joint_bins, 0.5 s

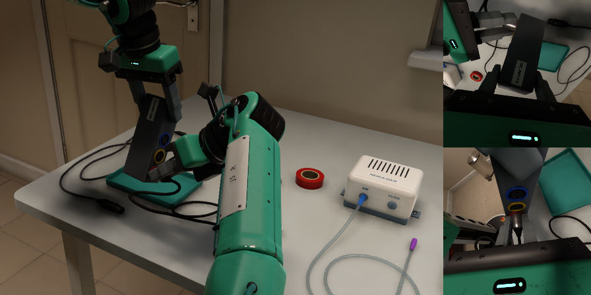R joints 83 -12 -70 66 -57 87 -42, 430 283 123, -66 42 -63, 70 63 -32, 18. L joints -3 128 25 125 -61 77 -87, 435 347 214, 21 10 -97, -74 66 -10, 60. Torso joints 401. Camera 398 -405 537, 17 87 -46, 98 -18 3

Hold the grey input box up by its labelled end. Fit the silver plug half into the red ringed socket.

133 126 128 117 130 141 119 23 119 138 133 123 132 138 110 108 128
